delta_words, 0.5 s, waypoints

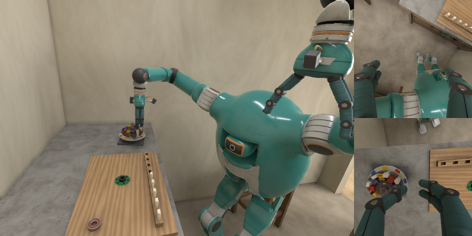R -167 341 830, -1 100 -3, 23 -2 -97, 23, tips 0 -20 146, 12 20 147, -12 20 147. L 279 106 353, 0 100 0, -60 0 80, 126, tips 0 75 145, 12 -74 147, -12 -74 147. Base. Camera 1286, 3 34 94, 100 -8 0

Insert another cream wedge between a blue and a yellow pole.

R right 37 near 103 tipaway 1 ccw 46 tipleft 1 open 1t500500500i500500500m500500500 L right 0 B500500500
